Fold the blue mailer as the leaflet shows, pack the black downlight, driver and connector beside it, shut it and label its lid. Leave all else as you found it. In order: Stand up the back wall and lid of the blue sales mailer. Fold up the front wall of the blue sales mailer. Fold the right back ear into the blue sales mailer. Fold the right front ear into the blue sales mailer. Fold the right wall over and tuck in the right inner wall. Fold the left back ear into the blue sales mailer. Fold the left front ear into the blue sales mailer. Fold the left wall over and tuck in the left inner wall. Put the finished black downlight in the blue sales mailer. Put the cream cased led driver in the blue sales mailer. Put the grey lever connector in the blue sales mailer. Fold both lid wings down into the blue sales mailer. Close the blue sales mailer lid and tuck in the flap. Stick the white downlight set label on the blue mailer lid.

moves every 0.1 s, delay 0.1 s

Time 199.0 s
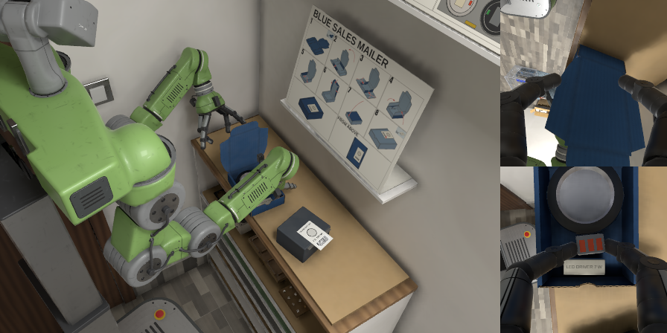C547 R506781486481592534588500547025t517488644i518529650m482604628r482396628e463727409 L477751525532583455576506565063t519546645i518467647m482409637r482592638e410723500

L530499498493518488500
L512499497
Le498481497
Le498479497
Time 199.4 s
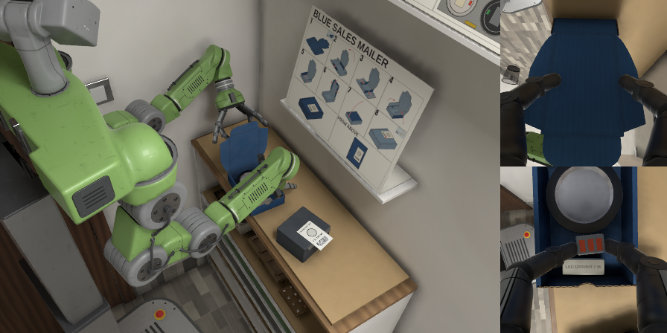C547 R507781486481592534588501547025t517488644i518529650m482604628r482396628e463727409 L487751525530574440589500546063t519546645i518467647m482409637r482592638e416721506

Le499478498
Le499477499
L501500499
L501500499e500477499
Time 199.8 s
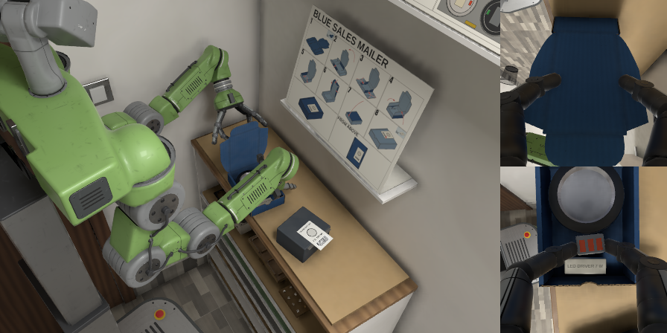C547 R506780486481592535588500547025t517488644i518529650m482604628r482396628e463727409 L487751524531575441588500547063t519546645i518467647m482409637r482592638e416721505

R500499499
Le499477499
hold
hold
